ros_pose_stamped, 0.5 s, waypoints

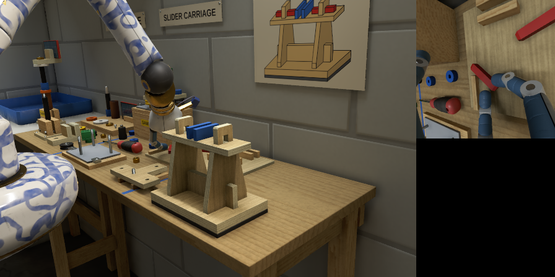R 539 170 40, 36 49 -79, -47 -64 -61, 64, tips 0 -85 143, 15 9 147, -15 8 147. Base. Camera 35 -722 331, 56 78 -27, 81 -59 -5
pose: {position: {x: 0.5385, y: 0.1696, z: 0.0401}, orientation: {x: -0.900, y: 0.295, z: -0.098, w: 0.306}}
gripper: {position: 0.0644}
thumb: {thumb_x: 0.0000, thumb_y: -0.0854, thumb_z: 0.1429}
index: {index_x: 0.0153, index_y: 0.0089, index_z: 0.1468}
middle: {middle_x: -0.0154, middle_y: 0.0082, middle_z: 0.1466}
base: {forward: 0.0000, left: 0.0000, turn_left: 0.000}

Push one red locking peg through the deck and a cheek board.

pose: {position: {x: 0.5405, y: 0.1714, z: 0.0280}, orientation: {x: -0.899, y: 0.299, z: -0.100, w: 0.306}}
gripper: {position: 0.0648}
thumb: {thumb_x: 0.0000, thumb_y: -0.0848, thumb_z: 0.1429}
index: {index_x: 0.0147, index_y: 0.0091, index_z: 0.1471}
middle: {middle_x: -0.0152, middle_y: 0.0083, middle_z: 0.1466}
